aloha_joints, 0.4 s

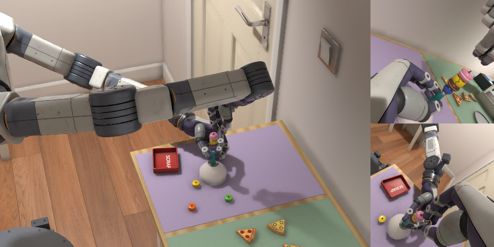R joints -66 143 53 54 156 -88 -97, 611 -283 989, 0 0 -100, -24 97 0, 6, tips 15 33 125, 24 55 126, 7 53 125, -10 42 56, -22 42 51. L joints 51 -1 -63 64 80 -16 45, 602 -262 876, -20 -96 -21, -98 20 -1, 6, tips 15 -35 125, 23 -56 126, 6 -57 125, -10 -43 56, -22 -42 51. Torso joints 601. Camera 179 -1392 1973, 23 74 -63, 95 -30 -1
[0.896, -0.021, -1.096, 1.124, 1.399, -0.281, 0.793, 0.07, 0.015, -0.035, 0.125, 0.023, -0.056, 0.126, 0.006, -0.057, 0.125, -0.010, -0.043, 0.056, -0.022, -0.042, 0.051, -1.150, 2.501, 0.917, 0.939, 2.716, -1.539, -1.690, 0.06, 0.015, 0.033, 0.125, 0.024, 0.055, 0.126, 0.007, 0.053, 0.125, -0.010, 0.042, 0.056, -0.022, 0.042, 0.051, 0.601]

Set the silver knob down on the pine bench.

[0.896, -0.021, -1.096, 1.124, 1.398, -0.281, 0.794, 0.00, 0.018, -0.054, 0.118, 0.021, -0.043, 0.121, 0.006, -0.051, 0.122, -0.011, -0.043, 0.056, -0.022, -0.042, 0.051, -1.133, 2.391, 0.879, 1.017, 2.675, -1.217, -1.321, 0.00, 0.017, 0.045, 0.121, 0.022, 0.047, 0.123, 0.006, 0.048, 0.123, -0.010, 0.042, 0.057, -0.022, 0.042, 0.051, 0.600]
